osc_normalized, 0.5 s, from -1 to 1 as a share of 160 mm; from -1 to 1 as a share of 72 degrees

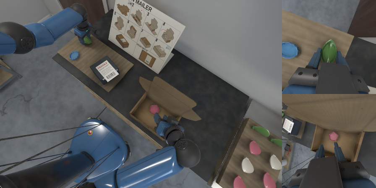R 457 -258 147, 35 47 -81, 43 -85 -31, 34. L 590 417 31, -4 25 -97, 99 16 0, 51. Base. Camera 318 -217 726, 28 16 -95, 62 -78 5

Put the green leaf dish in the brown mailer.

[0.000, 0.000, 0.000, 0.000, 0.000, 0.000, 0.27, 0.002, 0.000, 0.110, 0.000, 0.000, 0.000, 0.13, 0.000, 0.000, 0.000]
